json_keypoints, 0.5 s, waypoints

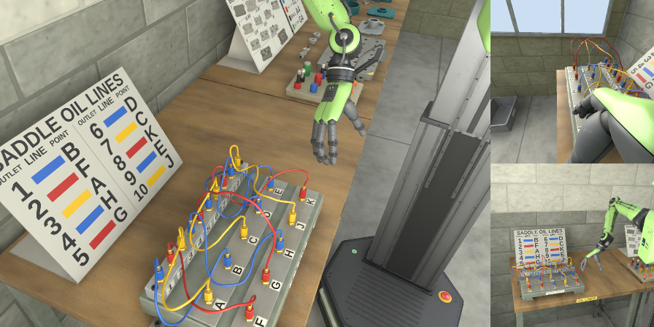R 320 -227 194, -3 47 -88, 96 -23 -15, 96, tips 15 -12 123, 21 104 125, 4 106 125, -12 107 121. Base. Camera 1001 -58 706, -64 -41 -65, -56 83 3
{"arm": {"points": [323.4, -284.1, 299.7, 264.3, -213.8, 203.1, 375.8, -240.4, 185.2], "thumb": [15.0, -12.4, 122.9], "index": [20.8, 103.8, 124.9], "middle": [4.0, 106.3, 125.3], "ring": [-12.2, 106.9, 121.5]}, "base": [0.0, 0.0, 0.000]}

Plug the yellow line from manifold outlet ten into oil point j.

{"done": true}
